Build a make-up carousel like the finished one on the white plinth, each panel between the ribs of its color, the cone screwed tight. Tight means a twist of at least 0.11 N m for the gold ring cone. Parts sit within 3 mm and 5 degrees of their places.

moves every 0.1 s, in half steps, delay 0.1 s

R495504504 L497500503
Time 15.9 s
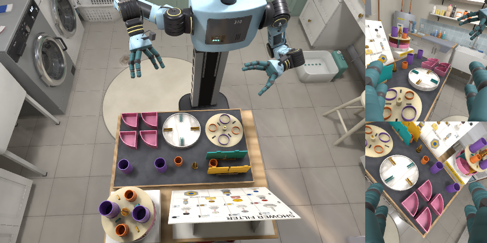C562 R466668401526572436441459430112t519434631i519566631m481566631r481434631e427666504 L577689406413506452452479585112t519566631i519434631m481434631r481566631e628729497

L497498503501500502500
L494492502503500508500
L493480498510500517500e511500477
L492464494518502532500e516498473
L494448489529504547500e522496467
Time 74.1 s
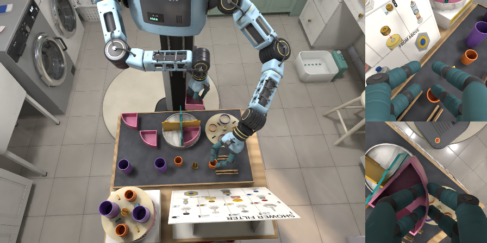C562 R517707396499600500570500571000t518495631i519507631m481507631r481494630e441653406 L536715324448571453433500574014t518515631i519485631m481485631r481515631e592666421

R483612483
R479610482
R479596484e497524510
R483578487
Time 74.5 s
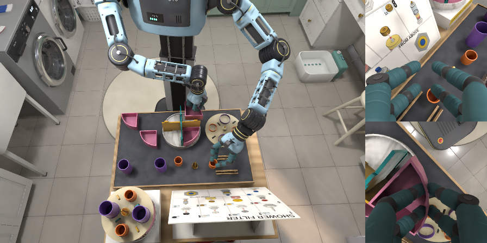C562 R515726393500600501567500575000t518495631i519507631m481507631r481494630e441660409 L536715324448571453433500574014t518515631i519485631m481485631r481515631e592666421

R489548493
R492524497
R496508500498500500500
hold
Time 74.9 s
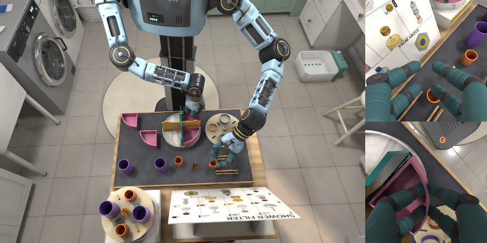C562 R513734391500600500567500574000t518495631i519507631m481507631r481494630e441663410 L536715324448571453433500574014t518515631i519485631m481485631r481515631e592666421

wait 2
R498502502
R496506500500498500500
R494510499498496500500
R494514497
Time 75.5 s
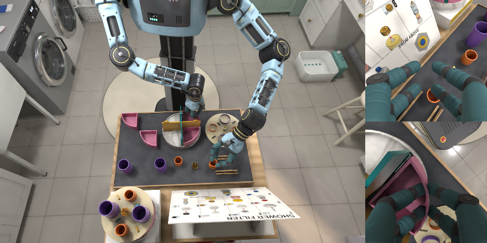C562 R513734391500600500567500575000t518495631i519507631m481507631r481494630e441663410 L536715324448571453433500574014t518515631i519485631m481485631r481515631e592666421

R496514500t501518490m499472481
R496516500500498500500
R496516500
R496516500
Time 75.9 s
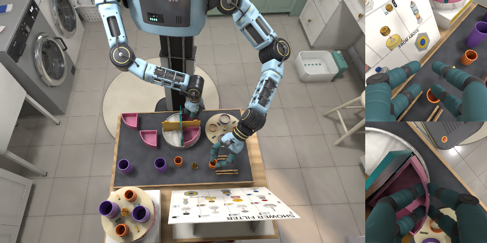C562 R513736390500600499565501576000t519495631i519507631m481507631r481494630e441663411 L536715324448571453433500574014t518515631i519485631m481485631r481515631e592666421

R498514500
R498514502
R498514502
R498512502
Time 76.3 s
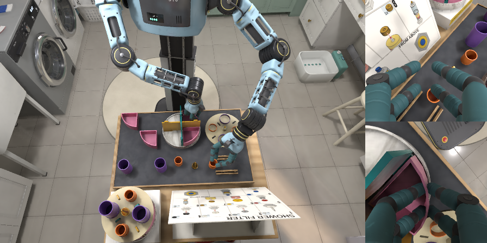C562 R513739390500600500565500576000t519495631i519507631m481507631r481494630e442664411 L536715324448571453433500574014t518515631i519485631m481485631r481515631e592666421

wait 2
Rt500516491i500473483m500474483r500526483
Rt500508497i500487494m500487494r500513494
Rt500499500i500501500m500501500r500499500
Rt500498500i500503500m500503500r500497500
Rt500496500i500504500m500504500r500496500
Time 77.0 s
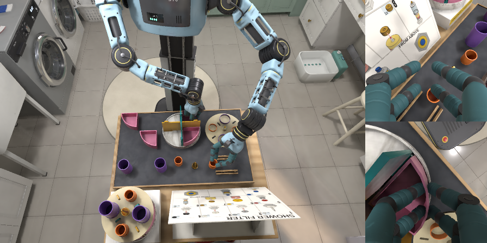C562 R512740390500600499565501576000t518493631i519509631m481508631r481492631e442665412 L536715324448571453433500574014t518515631i519485631m481485631r481515631e592666421

Rt500492500i500507500m500507500r500493500
hold
Ri500503500m500503500r500496500
Rt500499500m500501500r500499500
